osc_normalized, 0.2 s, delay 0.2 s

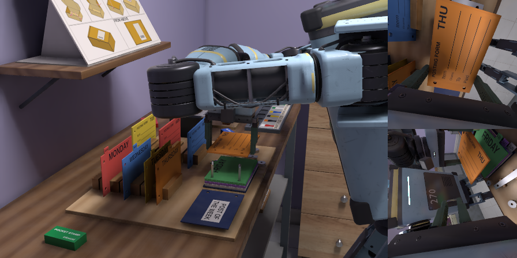R 343 -178 1052, -71 65 -29, 29 -10 -95, 22. L 335 17 955, 0 0 -100, -100 -1 0, 104. Base. Camera 73 1080 1357, 31 -90 -31, -95 -32 0

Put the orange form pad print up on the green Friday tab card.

[-0.002, 0.001, -0.001, -0.001, 0.002, 0.011, 0.60, 0.000, -0.001, -0.003, 0.000, 0.000, 0.000, -0.70, 0.000, 0.000, 0.000]
